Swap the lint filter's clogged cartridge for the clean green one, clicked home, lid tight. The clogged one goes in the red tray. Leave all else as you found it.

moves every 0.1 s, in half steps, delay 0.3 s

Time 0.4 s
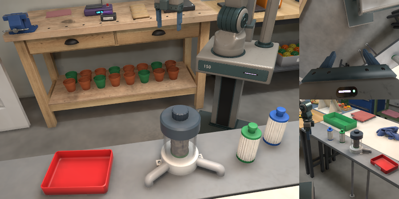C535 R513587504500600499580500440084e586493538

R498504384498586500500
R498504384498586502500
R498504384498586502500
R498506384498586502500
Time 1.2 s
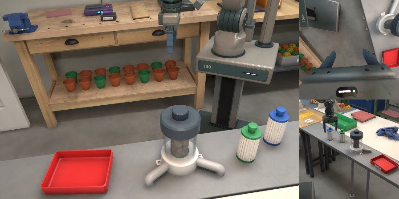C535 R512588456500600500471500404084e572496514

R498504385498586502500
R498504384498586502500
R500504386498586502500
R500504386497586504500
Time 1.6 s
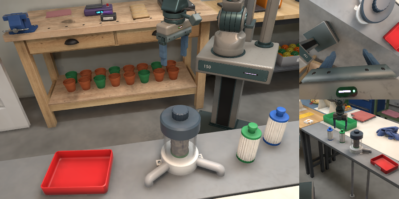C535 R512589432500600501420501440084e567502497

R500506386497584504500
R502506388498582502500
R502504407498570502500
R502504429498552502500
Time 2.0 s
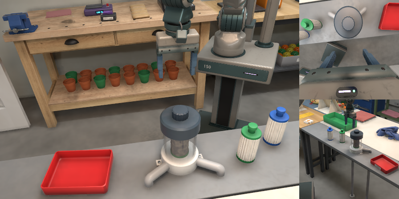C535 R512590408500600500400500498084e565513478

R500502457498532502500
hold
hold
R500498502500500500500
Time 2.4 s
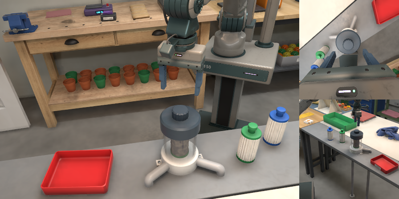C535 R512591390500600500409500542084e563527463

hold
hold
hold
hold
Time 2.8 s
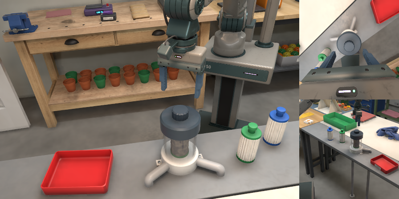C535 R512591389500600500411500545084e562529461

R502520502500500500480
R503544507
R505564507
R505570507
R503562505
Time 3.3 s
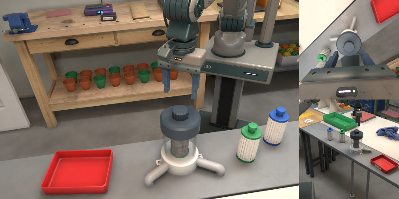C535 R512593390500600500411500545064e563529461

R500548502
R500534500
R500524500
R500512500
